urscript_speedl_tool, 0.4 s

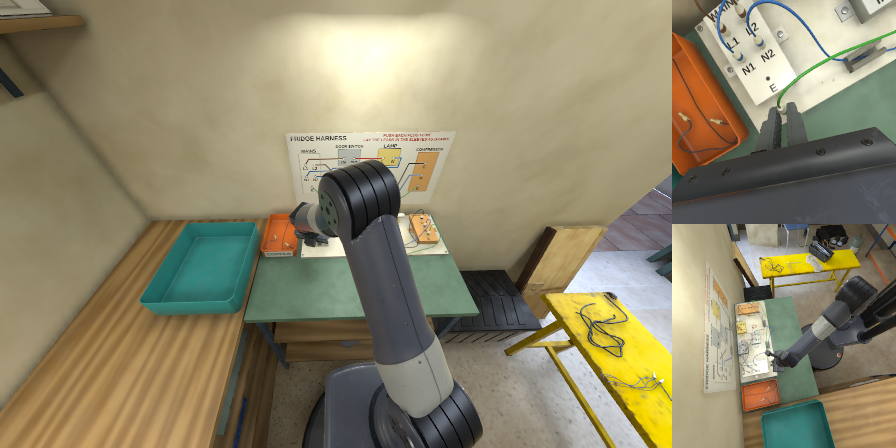R -68 642 548, 9 92 38, 97 0 -24, 10. Base. Head 0 45. Camera 728, 0 71 71, 100 0 0

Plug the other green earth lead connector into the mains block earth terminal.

speedl(in_tool([0.075, -0.026, 0.052, 0.30, 0.46, -0.53]), a=5)
rq_move(255)
set_base([0.000, 0.000, 0.000])
set_head([0.00, 0.00])
